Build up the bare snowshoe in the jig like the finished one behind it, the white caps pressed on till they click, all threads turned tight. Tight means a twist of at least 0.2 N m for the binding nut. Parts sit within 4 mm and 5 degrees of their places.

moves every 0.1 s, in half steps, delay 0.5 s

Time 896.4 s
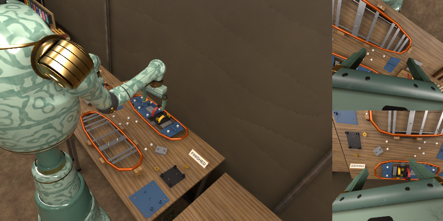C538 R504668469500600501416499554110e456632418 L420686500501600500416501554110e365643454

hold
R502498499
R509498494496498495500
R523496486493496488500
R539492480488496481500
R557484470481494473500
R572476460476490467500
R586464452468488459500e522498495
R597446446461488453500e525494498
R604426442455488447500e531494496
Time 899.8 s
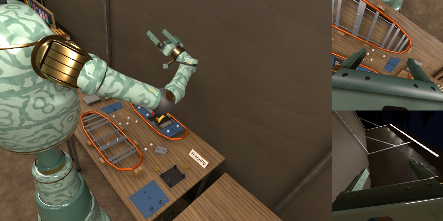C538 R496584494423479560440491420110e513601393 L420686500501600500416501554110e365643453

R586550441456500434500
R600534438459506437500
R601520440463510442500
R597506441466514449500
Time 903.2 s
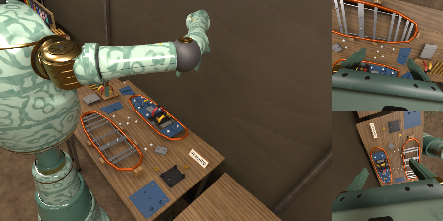C538 R538609459500600500426500433110e521559388 L433676507505600501448502585110e371635471

L490400582501566508500e506390578
L480396584499558507500e499388567
L472390580498550505500e495388556
L466390576497544503500e488392544
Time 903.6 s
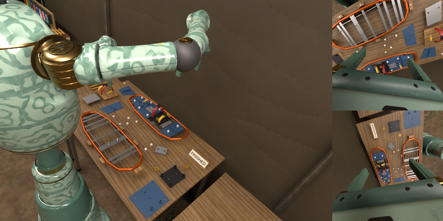C538 R538609459500600500426500433110e521559388 L441661518503600501504499600110e375618490

L465392568497536499500e486402534
L465402557498528496500e485416526
L468412548500522496500e482426518
L473430535500516496500e488442513
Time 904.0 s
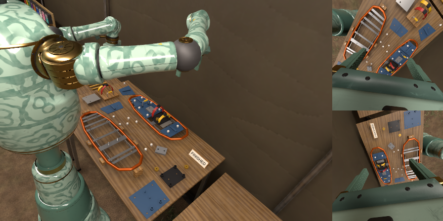C538 R538609459500600500426500433110e521559388 L439641535497600501549501587110e375595505

L479450524498512496500e490460506
L490470513
hold
L500498500
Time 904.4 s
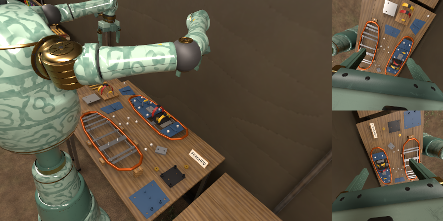C538 R538609459500600500426500433110e521559388 L431619549498600500569501572110e372576511

hold
hold
hold
hold
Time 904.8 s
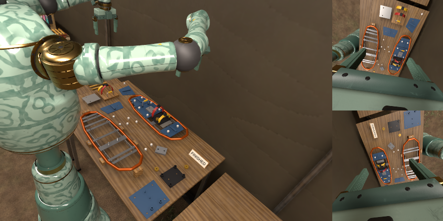C538 R538609459500600500426500433110e521559388 L428610554500600499574500567110e371570511

L497498497
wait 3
R499502498 L500502500
R499510498e502512499 L500508500e500512500
R500518500e502524499 L499518498e498524501
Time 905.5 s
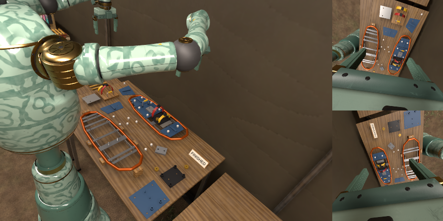C538 R538609459500600500426500433110e521559388 L428610553500600500574500567110e370570512

R500528500e500532500 L499530498e498532501
R500536500e500540500 L500538500e498540501
R497546499e502548499 L500546500e500550500
R497552499e501550497 L500550500e498554501
